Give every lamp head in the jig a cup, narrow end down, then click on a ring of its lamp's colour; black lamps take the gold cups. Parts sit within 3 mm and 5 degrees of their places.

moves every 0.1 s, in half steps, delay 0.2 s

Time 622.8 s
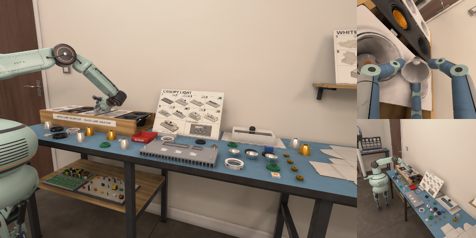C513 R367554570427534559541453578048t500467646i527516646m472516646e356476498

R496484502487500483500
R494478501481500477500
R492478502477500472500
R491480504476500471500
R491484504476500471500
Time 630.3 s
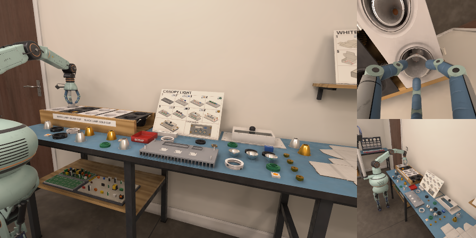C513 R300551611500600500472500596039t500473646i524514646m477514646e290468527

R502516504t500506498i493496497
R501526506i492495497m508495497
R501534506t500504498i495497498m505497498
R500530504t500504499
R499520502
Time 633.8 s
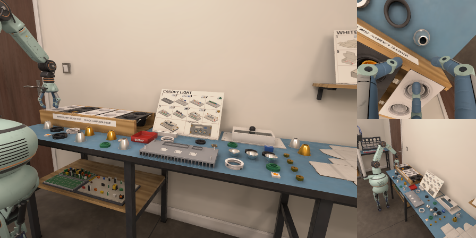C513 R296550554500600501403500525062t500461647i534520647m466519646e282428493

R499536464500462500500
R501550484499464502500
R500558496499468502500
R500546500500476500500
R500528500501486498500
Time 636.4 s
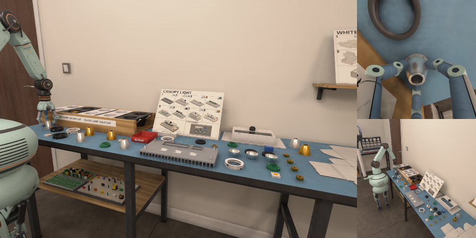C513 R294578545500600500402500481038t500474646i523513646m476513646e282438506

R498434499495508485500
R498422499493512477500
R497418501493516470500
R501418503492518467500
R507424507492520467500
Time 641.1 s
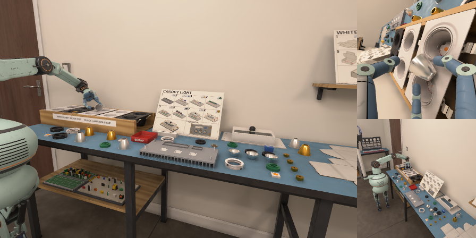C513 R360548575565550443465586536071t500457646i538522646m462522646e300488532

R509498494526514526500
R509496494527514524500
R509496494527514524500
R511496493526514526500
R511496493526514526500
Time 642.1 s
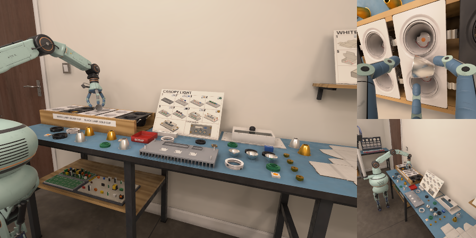C513 R364548573518594470452535580071t500457646i538522646m462522646e314462519

R509498494527514524500
R510500492526514526500
R511500490524514526500
R511500493520514529500
R511500493518516532500
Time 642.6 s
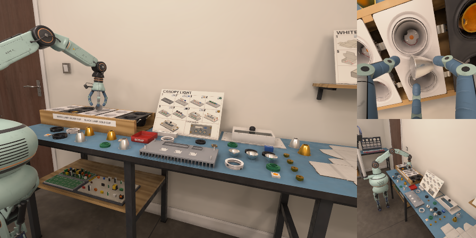C513 R366548571492600494459503591071t500457646i538522646m462522646e322453510

R511500493515516533500
R511500493515516533500
R510502492515516533500
R510500492515516533500
R511500493515514533500
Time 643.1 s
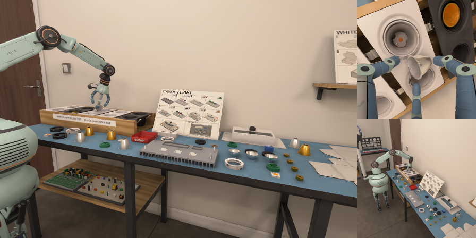C513 R368548570464593512476478595072t500457646i538522646m462522646e333455505

R511502493515514533500
R510504492513516532500
R510502492513516532500
R510502492514516534500
R510502492514514534500
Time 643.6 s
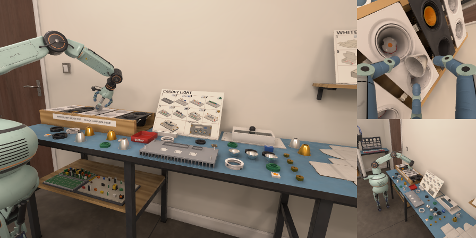C513 R370548568441575531499462592072t500457646i538522646m462522646e344461501

R511502493515516533500
R510504492515516533500
R508504491513514532500
R509502494513514529500
R505502496510510522500
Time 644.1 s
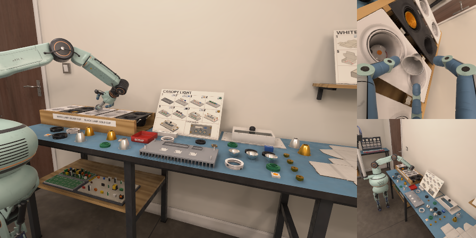C513 R372548566428549549526454585072t500457646i538522646m462522646e354470496

R502502497508506514500
R503502499503504507500
hold
R500498500
hold
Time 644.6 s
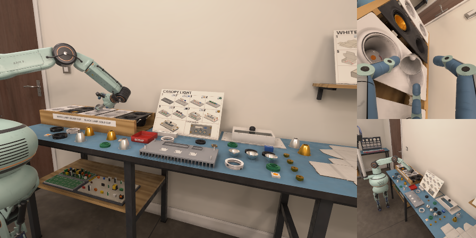C513 R373548566425534557539453580072t500457646i538522646m462522646e358476494

hold
hold
R493508503
R487514506
R481522512
R477526514t500505500i495497500m505497500
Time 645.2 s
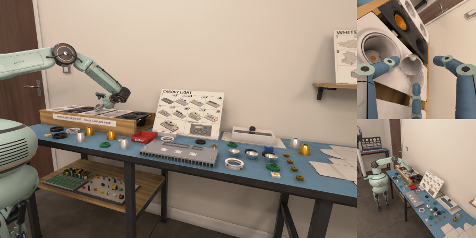C513 R372549566425535557539453580072t500457646i538522646m462522646e358476495

R479522515500502500500t500511500i490494500m510494500
R484514511t500511500i490494500m510494500
R491506506t500511500i490494500m510494500
Rt500501500i499499500m501499500
Rt500503499i497498499m505495498
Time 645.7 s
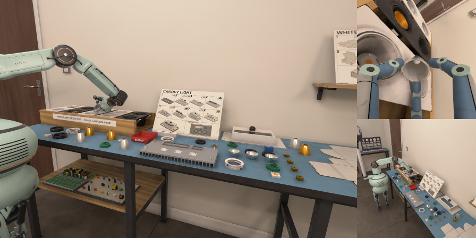C513 R367554570426534557539453579053t500466647i529517646m469519647e356477498

Rt500505497i494496497m508493496
Rt500506498i494497498
hold
Rm506495498
R500496500498500496500
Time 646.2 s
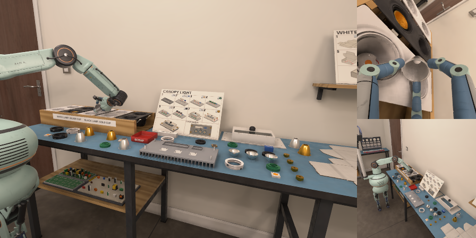C513 R367554570426534557539453579050t500466646i527515646m471517646e356477498

R498490499494500491500
R496482500487500483500
R493478503481500477500
R492478505479500473500
R491480504477498469500
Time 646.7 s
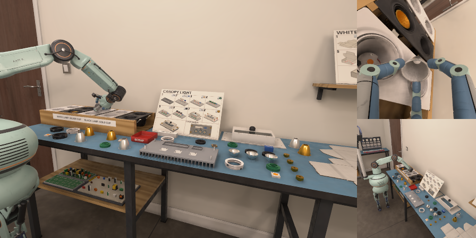C513 R367551570429545555535455582050t500466646i527515646m471517646e354471498

R491484504477498469500
R490484505477500469500
R491486504475500468500
R490488505475500468500
R489492507477500469500
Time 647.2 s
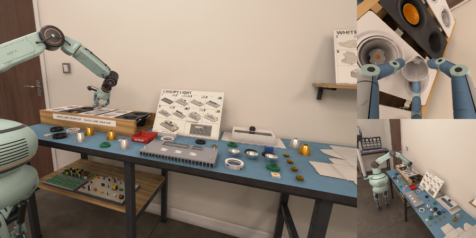C513 R365547571446573542524466591050t500467646i527515646m471517646e342456498

R489496507476500471500
R489500507476500471500
R488500509477500469500
R486500508477500469500
R486502508477500469500
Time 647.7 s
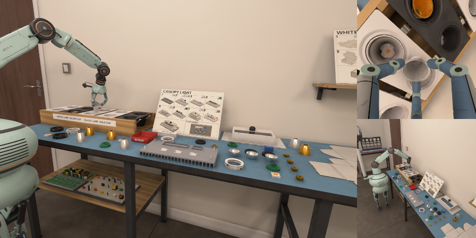C513 R363546572470593523516481597050t500467646i527515646m471517646e329447501

R486502508477500472500
R487502506479500473500
R491502506485500479500
R495500504491500488500
R499500502494500494500m506494498
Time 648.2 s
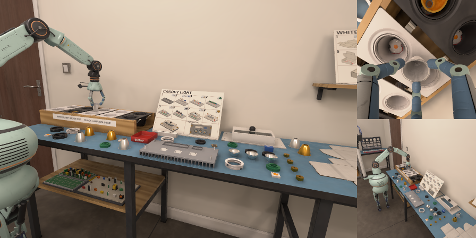C513 R360547573496600504513497599050t500467646i527515646m471517646e318446506

R500500500
hold
hold
R500502500
R500504500
R500506500
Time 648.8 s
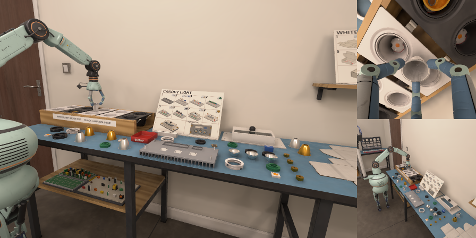C513 R360547574500600500513500599049t500466646i527515646m470516646e316446508

Rt500504499i497498499m505497499
R500502500t500501500i499499500m502499500
Rt500499500i501501500m499500500
Rt500497500i503502500m497501500
Rt500497500i503502500m497501500
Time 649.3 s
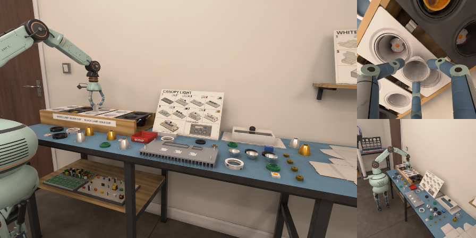C513 R360548574500600500513500599050t500466646i527515646m470517646e316447508

Rm498501500
Ri503502500
Rt500499500i503502500m500501500
Rm500501500
R500498500t500499500
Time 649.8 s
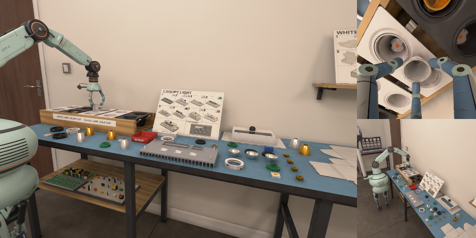C513 R360548574500600500513500599057t500463646i530518646m467518646e316447508

R501494498
R501492498
R503494499
hold
R500498500
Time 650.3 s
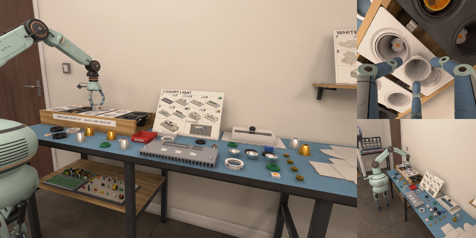C513 R360547573500600500513500599060t500462646i533519646m467519646e316446508

Rt500506500i496497500m505497500
Rt500512500i491494500m510494500
Rt500512500i491494500m510495500
Rt500500499i499500500m501500500
Rt500505498i493497498m507496498
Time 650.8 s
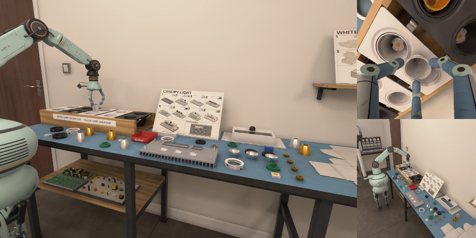C513 R360546573500600500513500599050t500468647i529517646m471516646e316446507

R500504500t500507498i491495497m509495497
hold
hold
hold
R499498497500498500500
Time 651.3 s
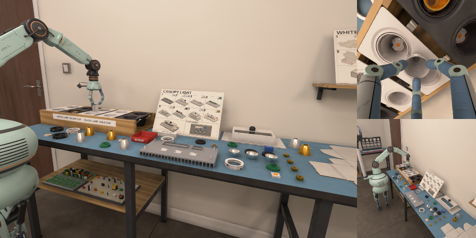C513 R360546573500600500513500599040t500473646i525514646m476514646e316446507

R501494491500492500500
R501490479500484500500
R499488467500476500500
R500488458500468500500
R501492453500464500500
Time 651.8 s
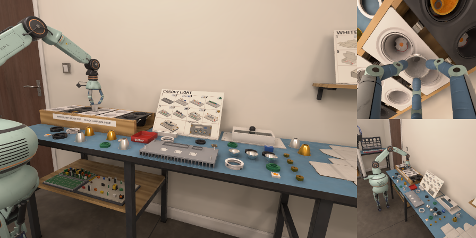C513 R360545570500600500504500600039t500473646i525514646m476514646e316444506

R501500456500466500500
R501508461500468500500
R501522472499476502500
R501534484497488501500
R500536493
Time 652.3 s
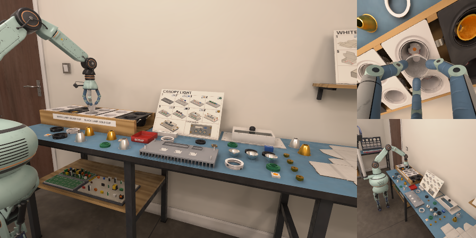C513 R360545559500600501473499596039t500473646i525514646m476514646e314437499

R498528499500498500500
R500514500
hold
hold
hold
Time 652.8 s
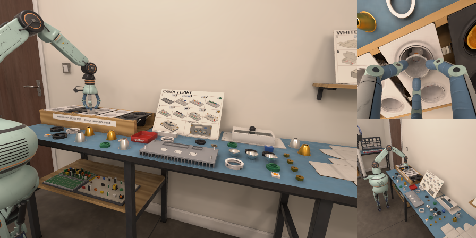C513 R360551557500600500470500595039t500473646i525514646m476514646e315439501

R500508500
R500516500
R499526502
R499534502
R499530502
R500520500
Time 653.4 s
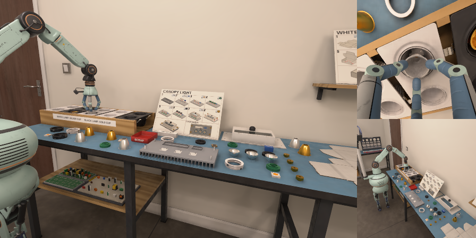C513 R360555557500600500470500595039t500473646i525514646m476514646e316441502

R500508500t500503499i495497498m505497498
R500502500t500499500i499500500m500499500
Rt500496500i502502500m497501500
Rt500495501i503502501m496502501
hold
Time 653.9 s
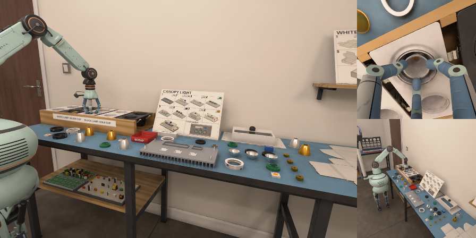C513 R360559558500600500470500595039t500473646i525514646m476514646e317443504

Rt500499500m496502501
Rm496503501
Rm495503501
R502492501
R502482501t500495500i506503500m491505500
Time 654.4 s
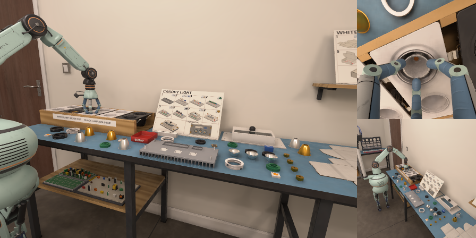C513 R360559557500600500470500595044t500469647i526515646m475514646e317443504

R500474500i505503500m492505500
R500472500m497502500
R500482500m501499500
hold
hold
